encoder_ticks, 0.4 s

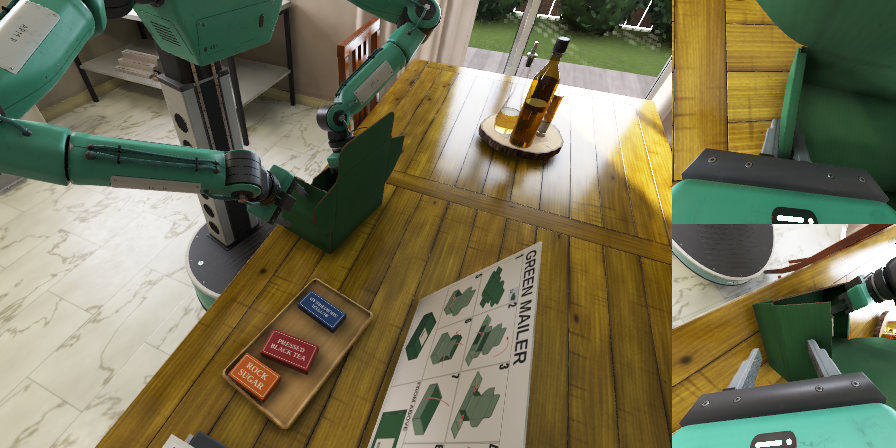R joints 62 58 -94 111 94 -43 39, 467 -176 118, -2 59 -81, -2 81 59, 68. L joints 67 25 -118 110 27 -72 111, 469 76 24, 44 1 -90, 4 -100 1, 13. Torso joints 730. Base. Camera 932 -602 688, -44 55 -70, 77 63 1
2750,2711,981,3311,3120,1563,2491,68,2815,2333,703,3300,2355,1233,3316,13,730,0,0,2048

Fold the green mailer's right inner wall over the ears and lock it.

2739,2622,936,3327,2795,1561,2748,65,2805,2328,696,3290,2328,1229,3328,13,730,0,0,2048
